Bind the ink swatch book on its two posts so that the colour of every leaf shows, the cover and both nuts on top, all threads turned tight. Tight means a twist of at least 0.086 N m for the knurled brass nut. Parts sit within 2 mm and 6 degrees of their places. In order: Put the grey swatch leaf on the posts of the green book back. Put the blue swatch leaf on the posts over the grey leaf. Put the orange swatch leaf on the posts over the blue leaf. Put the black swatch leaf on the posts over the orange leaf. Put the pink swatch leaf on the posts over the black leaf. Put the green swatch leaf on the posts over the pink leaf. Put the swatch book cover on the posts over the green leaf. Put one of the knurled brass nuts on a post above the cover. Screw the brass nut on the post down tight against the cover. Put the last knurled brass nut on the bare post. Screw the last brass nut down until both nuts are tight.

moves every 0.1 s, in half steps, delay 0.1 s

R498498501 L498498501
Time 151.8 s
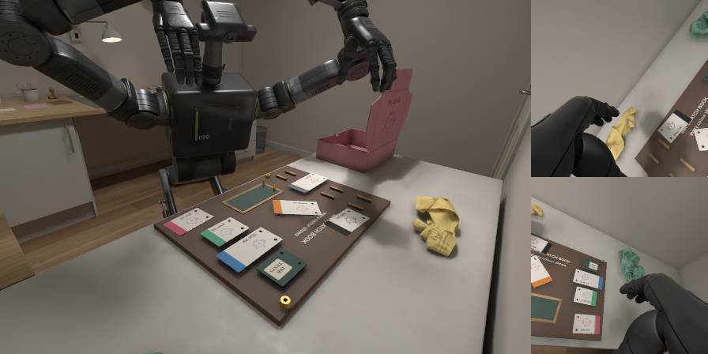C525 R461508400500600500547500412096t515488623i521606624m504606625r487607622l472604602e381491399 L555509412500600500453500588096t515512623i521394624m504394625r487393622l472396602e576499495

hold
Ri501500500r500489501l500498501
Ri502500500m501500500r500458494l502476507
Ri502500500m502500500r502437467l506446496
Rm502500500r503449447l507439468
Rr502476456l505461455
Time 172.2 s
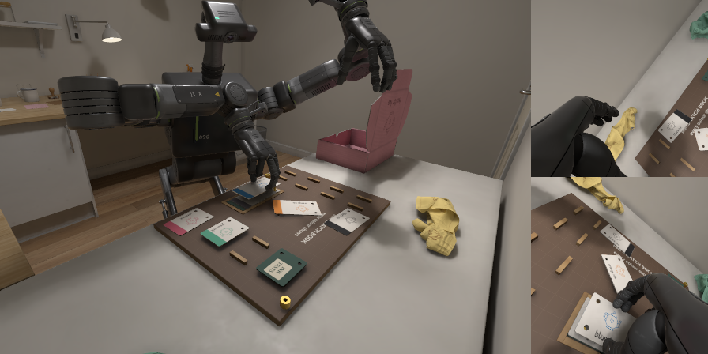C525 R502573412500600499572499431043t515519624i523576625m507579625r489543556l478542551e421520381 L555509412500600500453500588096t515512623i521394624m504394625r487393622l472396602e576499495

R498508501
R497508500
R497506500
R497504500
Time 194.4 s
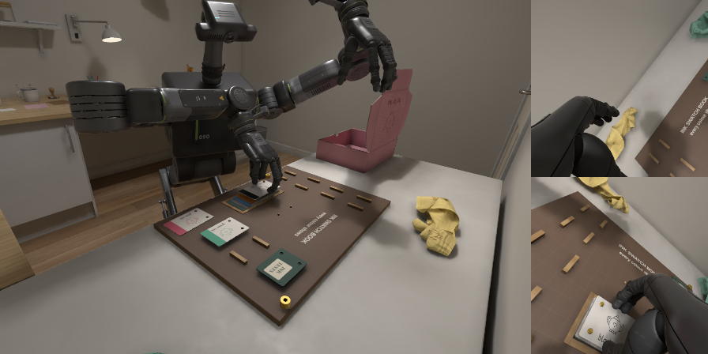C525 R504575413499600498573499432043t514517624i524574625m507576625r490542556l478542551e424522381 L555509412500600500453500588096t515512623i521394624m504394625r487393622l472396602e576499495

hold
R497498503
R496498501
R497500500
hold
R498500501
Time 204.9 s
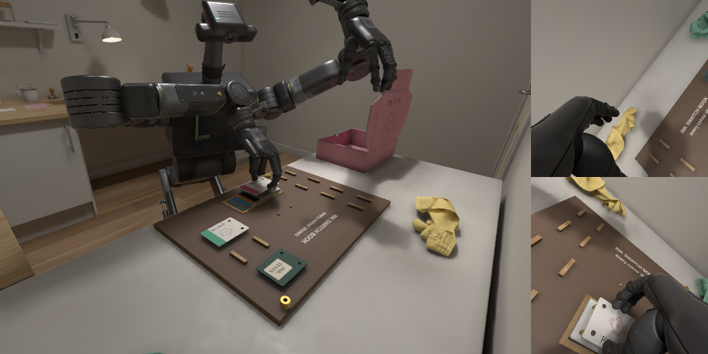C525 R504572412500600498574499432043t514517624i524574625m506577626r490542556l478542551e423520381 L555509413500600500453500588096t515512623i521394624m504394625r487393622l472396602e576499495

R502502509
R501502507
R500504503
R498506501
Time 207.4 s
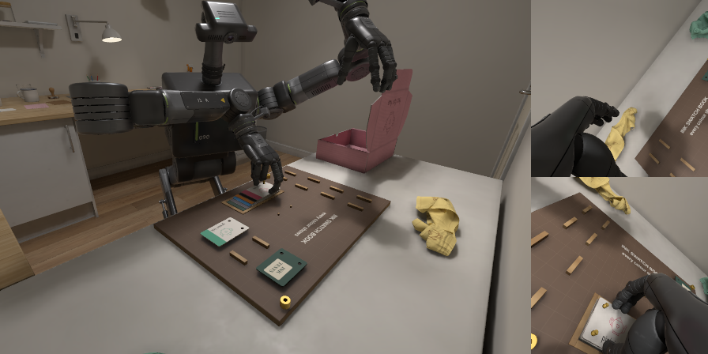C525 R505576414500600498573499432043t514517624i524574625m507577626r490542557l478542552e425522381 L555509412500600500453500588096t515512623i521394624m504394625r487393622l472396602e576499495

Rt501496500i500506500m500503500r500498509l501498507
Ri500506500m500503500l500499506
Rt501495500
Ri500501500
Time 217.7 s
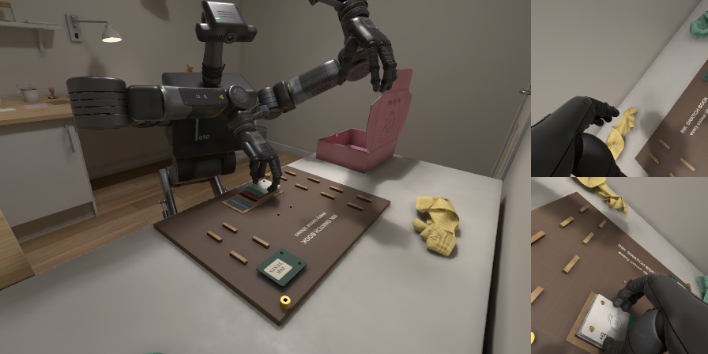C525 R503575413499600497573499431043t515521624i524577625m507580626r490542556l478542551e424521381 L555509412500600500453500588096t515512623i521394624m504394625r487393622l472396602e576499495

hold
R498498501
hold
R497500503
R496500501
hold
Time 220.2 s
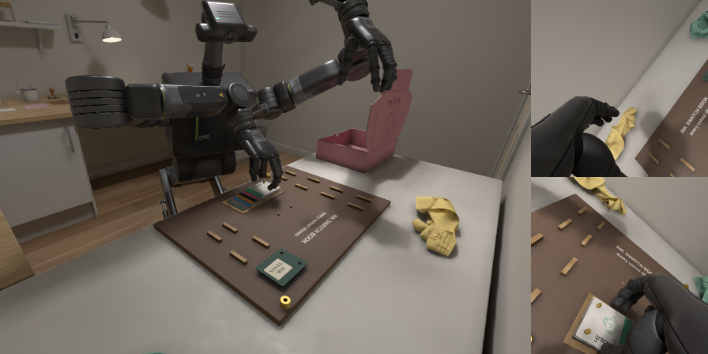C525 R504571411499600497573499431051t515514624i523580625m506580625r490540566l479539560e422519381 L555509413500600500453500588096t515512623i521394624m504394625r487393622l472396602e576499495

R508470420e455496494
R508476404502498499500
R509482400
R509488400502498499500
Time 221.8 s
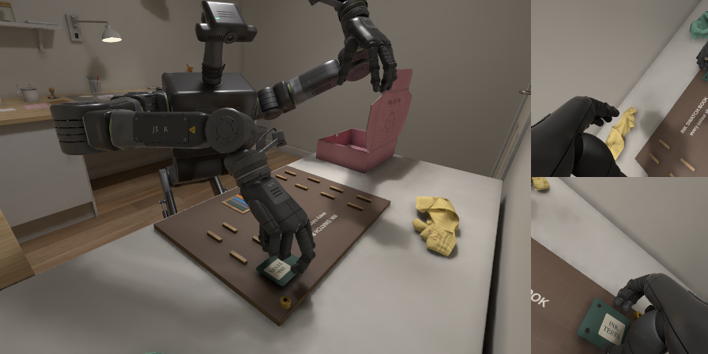C525 R512574341500600500575500434051t515514624i523580625m506580625r490540566l479539560e417531378 L555509412500600500453500588096t515512623i521394624m504394625r487393622l472396602e576499495

R500498503
hold
hold
hold
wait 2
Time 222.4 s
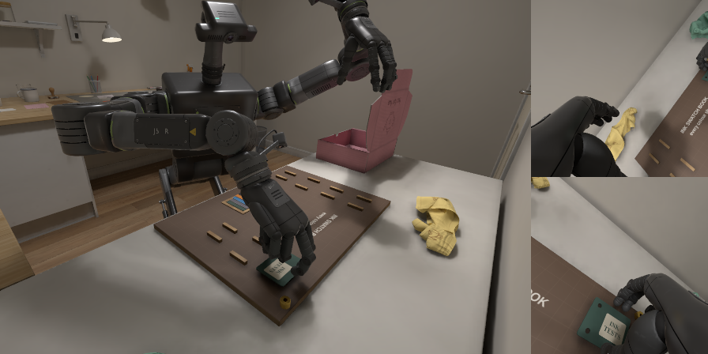C525 R512574341500600500575500434051t515514624i523580625m506580625r490540566l479539560e417531378 L555509412500600500453500588096t515512623i521394624m504394625r487393622l472396602e576499495

R500496503
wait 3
R498500501
R498504501
R498508501498500501500
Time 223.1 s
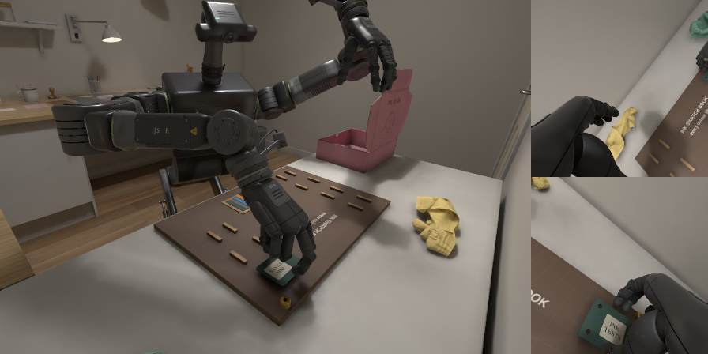C525 R512574341500600500575500434051t515514624i523580625m506580625r490540566l479539560e417531378 L555509412500600500453500588096t515512623i521394624m504394625r487393622l472396602e576499495

R498508501
R498508501
R497510503
R496508501
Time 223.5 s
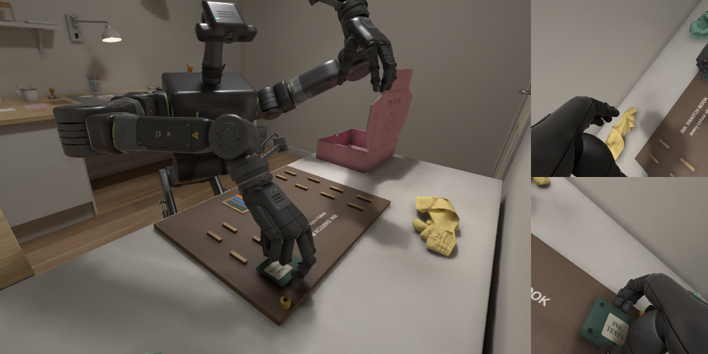C525 R512577341499600499575500434051t515514624i523580625m506580625r490540566l479539560e417532378 L555509412500600500453500588096t515512623i521394624m504394625r487393622l472396602e576499495

hold
Rm500500501
hold
R498500501
Rt500505500
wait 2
Rt500505500
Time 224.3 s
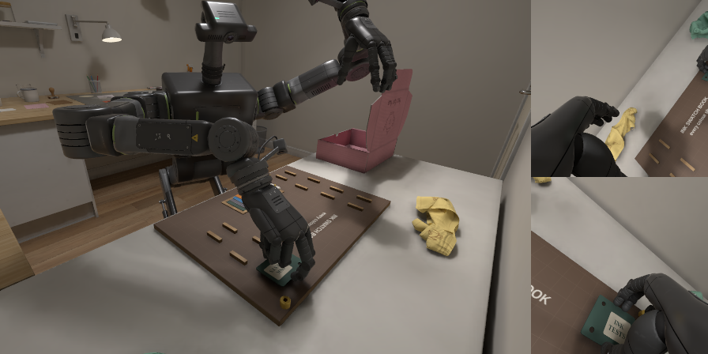C525 R512577341499600499575500434049t515517625i524580625m506580626r490540566l479539560e417532378 L555509412500600500453500588096t515512623i521394624m504394625r487393622l472396602e576499495

hold
Rt500505500
hold
Rt500505500
hold
Rt500505499
hold
Rt500501499m500499499
Rt501507499i500496500m500495499r500500499l500500499
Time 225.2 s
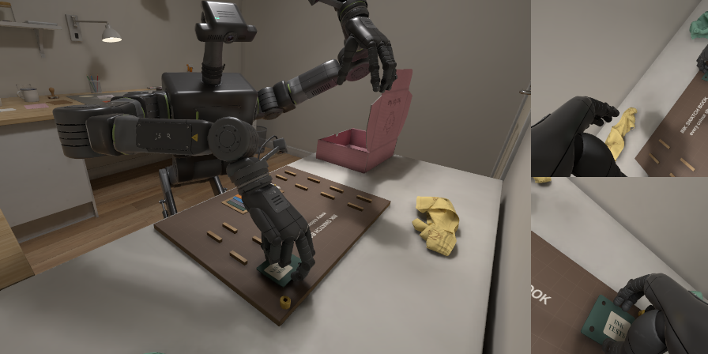C525 R512577341499600499575500434046t515519624i524580625m506581626r490540566l479539560e417532378 L555509412500600500453500588096t515512623i521394624m504394625r487393622l472396602e576499495

Rt501513498i500493500m500492499r500500497l500500497
Rt501516497i499492499m500492498
Rr500500497
Rr500500497l501501498
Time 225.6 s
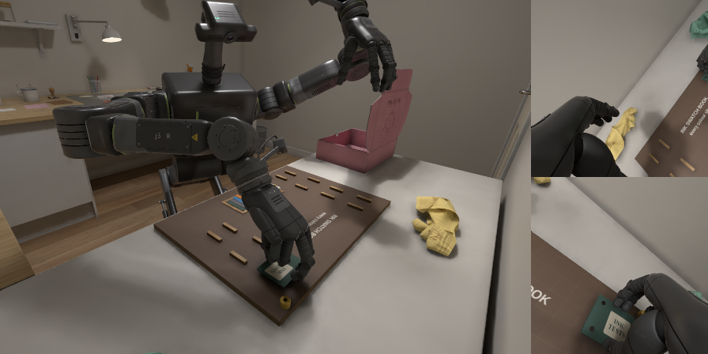C525 R512577341499600499575500434043t514520624i523577625m507580625r490540563l479540557e417532378 L555509412500600500453500588096t515512623i521394624m504394625r487393622l472396602e576499495

Rt502516497l501501498
Rr500500497l501501498
Rr500500497l500500498
R498494501
R497482503r500501497l500500498
R496464520
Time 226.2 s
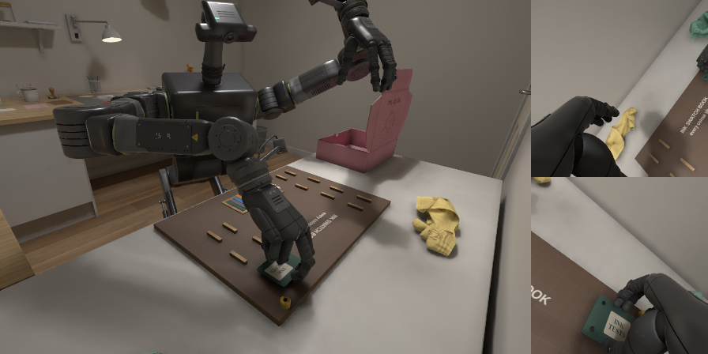C525 R512577341499600499575500434043t514520624i523577625m507580625r490540559l479540553e417532378 L555509412500600500453500588096t515512623i521394624m504394625r487393622l472396602e576499495

R492450546e484468503
R487450571r499501499l500501499
R485462587
R485476597500502500500
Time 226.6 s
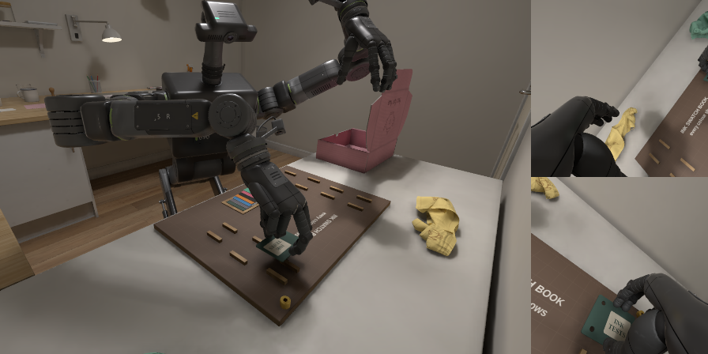C525 R510567352499600499575500434043t514520624i523577625m507580625r490542557l479541552e413526379 L555508413500600500453500588096t515512623i521394624m504394625r487393622l472396602e576499495

R486482601r500501499l500500499e484480503
R485488602e490480503
R483492604e498480504
R483496604
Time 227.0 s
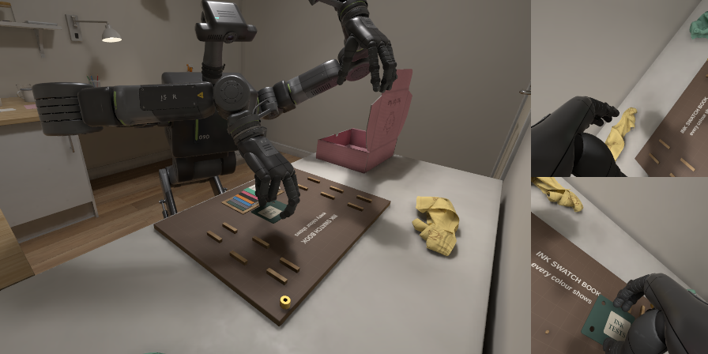C525 R507564373500600498575499433043t514520624i523577625m507580625r490542556l478541551e410521379 L555509412500600500453500588096t515512623i521394624m504394625r487393622l472396602e576499495

R483500601500502500500
R485506602
R485510600
R486516591e529490504
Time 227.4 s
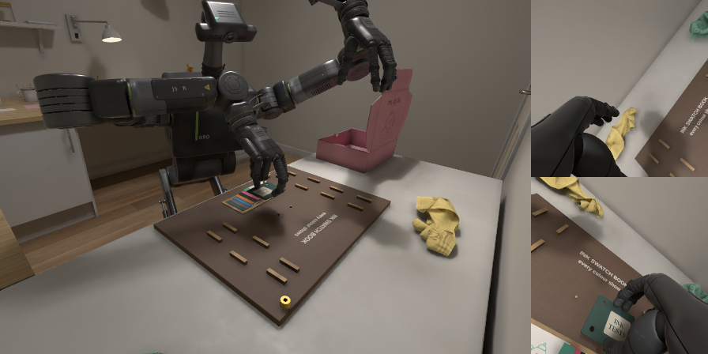C525 R504565395500600498574499433043t514520624i523577625m507580625r490542556l478541551e414519380 L555509412500600500453500588096t515512623i521394624m504394625r487393622l472396602e576499495

R488522578502500499500e531494505
R491524555
R495520531
R495516512501500502500
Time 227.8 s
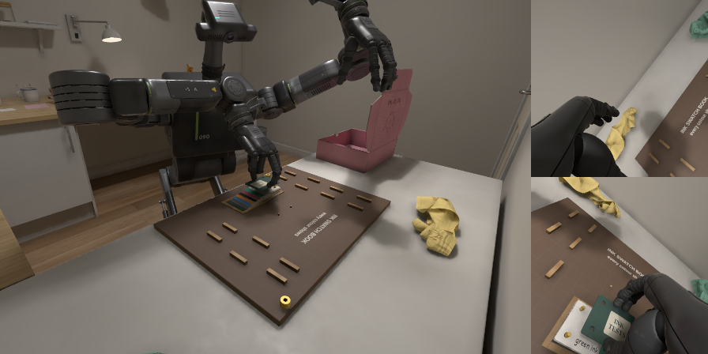C525 R502570410501600498574498433043t514520624i523577625m507580625r490542556l478541551e419519381 L555508413500600500453500588096t515512623i521394624m504394625r487393622l472396602e576498495

hold
R498500501
hold
hold
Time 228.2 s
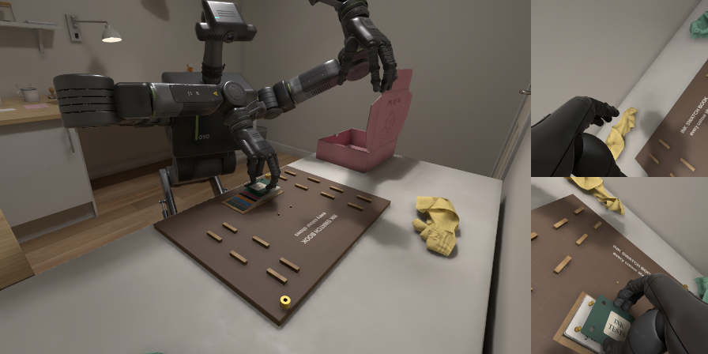C525 R502572410500600499574499432043t514520624i523577625m507580625r490542556l478541551e419519381 L555509412500600500453500588096t515512623i521394624m504394625r487393622l472396602e576498495

R500498503
R501498507
R502498509
R502498512500498500500
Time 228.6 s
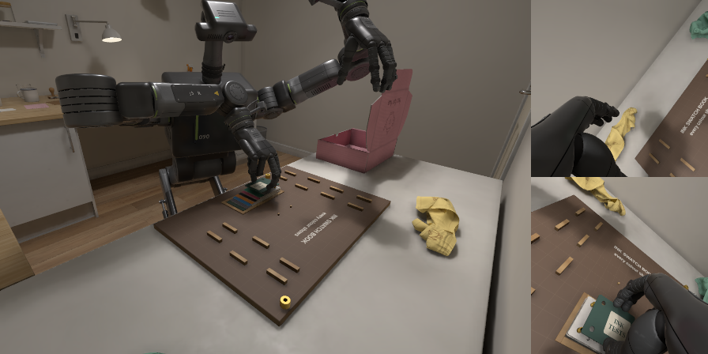C525 R502572411500600499574499433043t514520624i523577625m507580625r490542556l478541551e420519381 L555509412500600500453500588096t515512623i521394624m504394625r487393622l472396602e576498495

R502500512
R502500509
R501502507
R500502506
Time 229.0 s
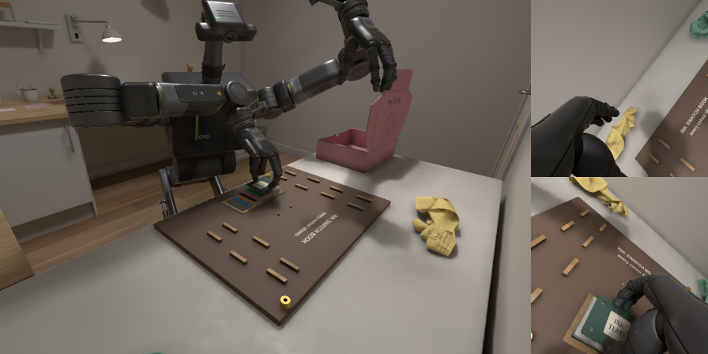C525 R503572413500600499574499433043t514520624i523577625m507580625r490542556l478541551e422519381 L555509412500600500453500588096t515512623i521394624m504394625r487393622l472396602e576498495

R498504504
R498506501
R498508501
R497508500
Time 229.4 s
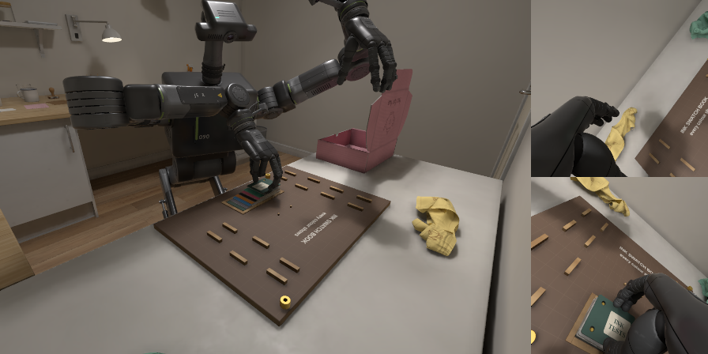C525 R504574414500600499574499433043t514520624i523577625m507580625r490542556l478541551e423520381 L555509412500600500453500588096t515512623i521394624m504394625r487393622l472396602e576498495

R497506500
hold
R498500501
R500498503
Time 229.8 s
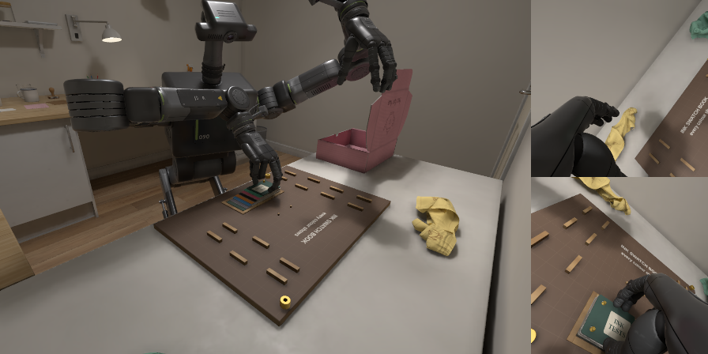C525 R503575413500600499574499433043t514520624i523577625m507580625r490542556l478541551e423521381 L555509412500600500453500588096t515512623i521394624m504394625r487393622l472396602e576498495

hold
R497498503
R496498501
hold
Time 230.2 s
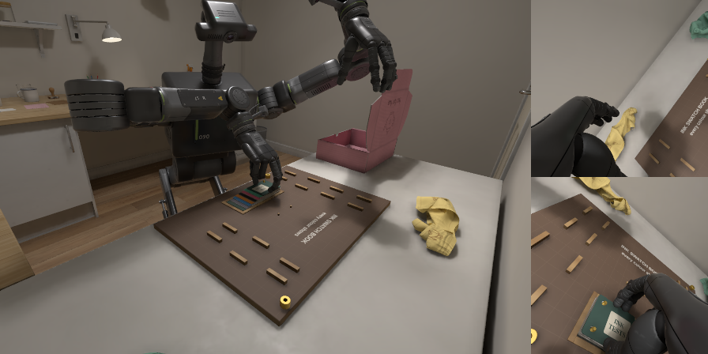C525 R503575414500600499574499433043t514521624i523577625m507580625r490542556l478541551e423521381 L555509412500600500453500588096t515512623i521394624m504394625r487393622l472396602e576498495

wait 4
Rt502513498i500495500m500492499r500500501l500500501
Rt501506499i500498500m500495499r500500503l501499503
Rt501496500i500501500m500499500r500498508l501498507
Rt501493500i500502500m499500500l500499505
Rt501492500i500503500r500499503l500499503
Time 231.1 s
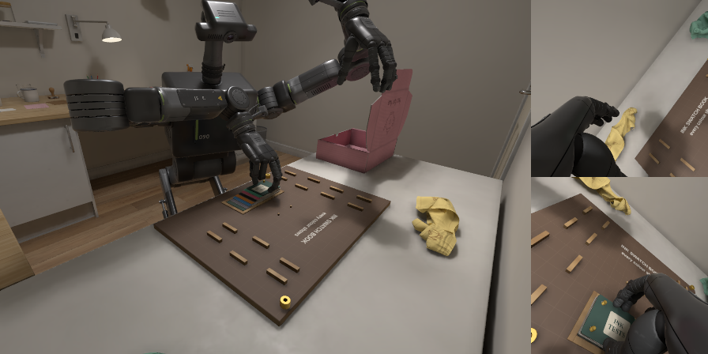C525 R503575414500600499574499433045t515518624i523578625m507579625r490541563l478540557e423521381 L555509412500600500453500588096t515512623i521394624m504394625r487393622l472396602e576498495

Rt500493500r500500502l500500502
Rt500498500r500500502
hold
R498496501t500501500r500500502l501500501
R498494501t500501500
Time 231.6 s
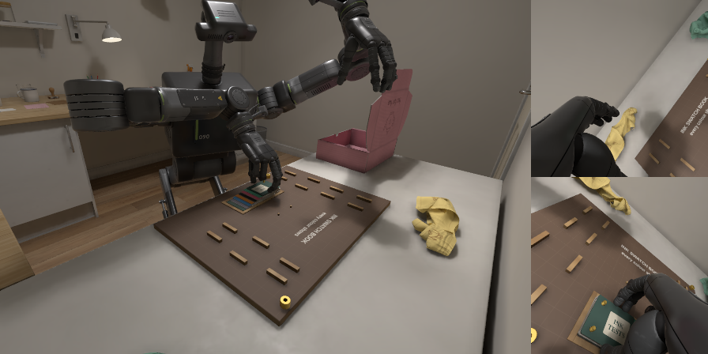C525 R503575414500600499574499433052t515513624i523580625m506580625r490541565l478540559e423521381 L555509412500600500453500588096t515512623i521394624m504394625r487393622l472396602e576498495

R498486501500498500500
R498474504
R499466511500482500500
R502464524500456500500e475490498
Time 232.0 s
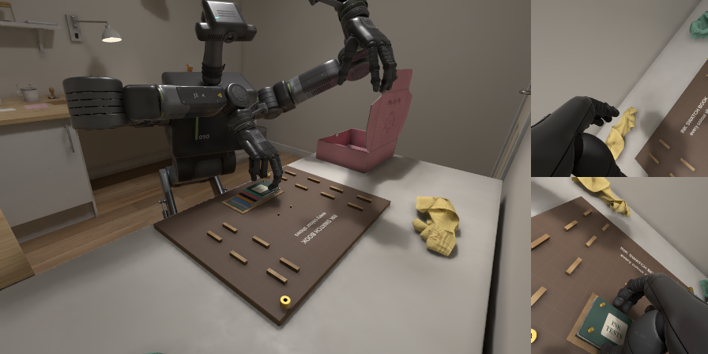C525 R503571414500600499576499435051t515514624i523580625m506580625r490541566l479539559e422519381 L555509412500600500453500588096t515512623i521394624m504394625r487393622l472396602e576498495

R503470531500436500500e466500494
R503478534502426499500e468516493
R502486533503422500500e471526491
R502490533502422499500
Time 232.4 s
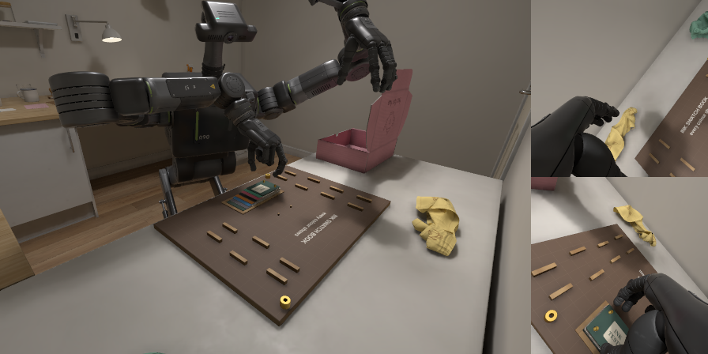C525 R505566421500600499597500476051t515514624i523580625m506580625r490541566l479539559e416521380 L555509412500600500453500588096t515512623i521394624m504394625r487393622l472396602e576499495

R503494534500422500500
R504498533500422500500
R504502533500422500500
R502506533500422500500
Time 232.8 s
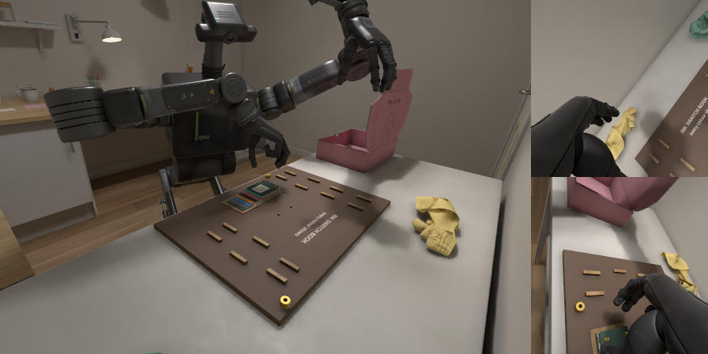C525 R506565428500600500594500533051t515514624i523580625m506580625r490541566l479539559e418528379 L555509412500600500453500588096t515512623i521394624m504394625r487393622l472396602e576499495

R502508533500424500500
R503512534502422499500
R503518531502428499500e554538511
R502526527500438500500e550530513
